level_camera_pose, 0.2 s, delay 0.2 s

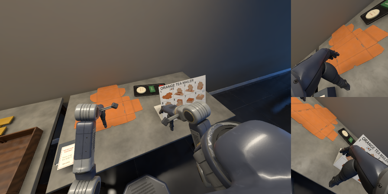R 118 485 300, 0 100 0, -39 0 92, 96, tips 15 -12 123, 21 106 124, 4 106 125, -13 107 122, -28 104 102. L -254 513 332, 0 100 -1, 40 0 -92, 96, tips 15 12 123, 21 -106 124, 4 -106 125, -13 -107 122, -28 -104 102. Base. Head -23 45. Camera 1492, 0 71 71, 100 0 0
R529621325500600500461500592096t500500500i500500500m500500500r500500500l500500500 L436628333500600499540500408096t500500500i500500500m500500500r500500500l500500500 B500500500 E500500

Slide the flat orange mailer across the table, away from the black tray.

R529621324500600500461500592096 L436628332500600500540500408096 B525483476
